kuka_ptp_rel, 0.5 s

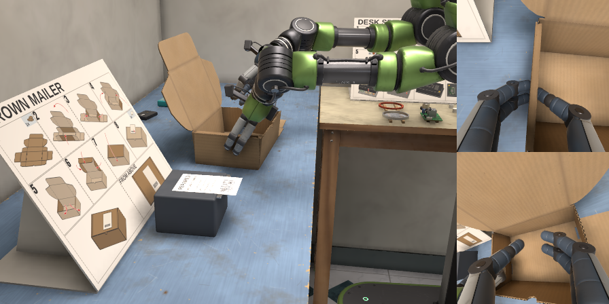R joints -14 -10 103 57 -40 84, 544 -34 931, 64 20 -75, -20 -89 -41, 26, tips 0 -22 146, 12 21 147, -12 21 147. L joints 0 -2 92 46 -75 64, 538 130 853, 47 -8 -88, -18 -98 0, 3, tips 0 10 142, 12 -10 144, -12 -10 144. Torso joints 722. Base. Camera 431 1221 1252, 10 -93 -35, -99 -11 -1

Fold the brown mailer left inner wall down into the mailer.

R: PTP_REL {A1 -2.38, A2 7.73, A3 -11.65, A4 20.77, A5 2.48, A6 -1.37}
L: PTP_REL {A1 0.00, A2 -0.05, A3 0.08, A4 0.00, A5 0.00, A6 0.01}
L: GRIP(0.5)
L: SET_thumb({thumb_x 0.0, thumb_y 1.1, thumb_z 0.2})
